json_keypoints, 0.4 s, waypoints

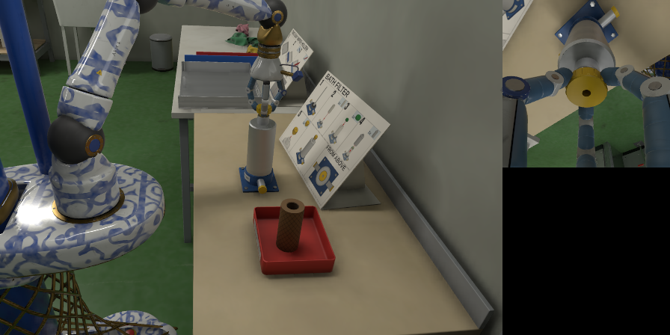R 514 202 245, 0 0 -100, -96 -29 0, 33, tips 0 -24 146, 22 13 146, -22 12 146. Base. Camera 271 -787 691, 18 82 -54, 98 -18 6
{"arm": {"points": [513.9, 202.2, 365.2, 539.6, 210.3, 245.2, 488.4, 194.6, 245.1], "thumb": [0.0, -24.4, 146.1], "index": [21.6, 12.6, 145.7], "middle": [-21.7, 12.2, 146.0]}, "base": [0.0, 0.0, 0.000]}

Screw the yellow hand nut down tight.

{"arm": {"points": [512.7, 202.7, 367.1, 532.8, 205.0, 247.2, 494.6, 198.7, 247.0], "thumb": [0.0, 2.6, 132.1], "index": [-9.4, -5.4, 124.7], "middle": [9.3, -7.8, 124.0]}}
